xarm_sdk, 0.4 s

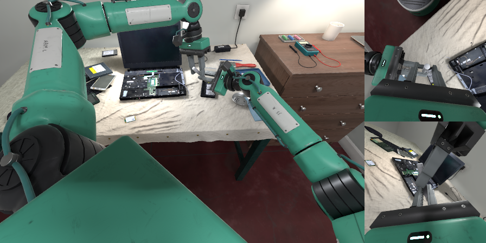R 609 391 173, 0 96 -26, 75 17 63, 11. L 585 399 199, -1 -27 -96, 0 96 -27, 36. Camera 113 55 575, 48 44 -76, 67 -74 0
right.set_servo_cartesian([608.8, 390.9, 173.1, 112.6, -46.6, 163.0])
right.set_gripper_position(88)
left.set_servo_cartesian([585.5, 399.2, 199.4, -164.5, -0.2, 179.6])
left.set_gripper_position(282)

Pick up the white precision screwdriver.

right.set_servo_cartesian([609.2, 391.2, 172.6, 158.0, -73.5, 113.2])
right.set_gripper_position(0)
left.set_servo_cartesian([604.5, 399.9, 205.1, -164.6, -0.2, 179.7])
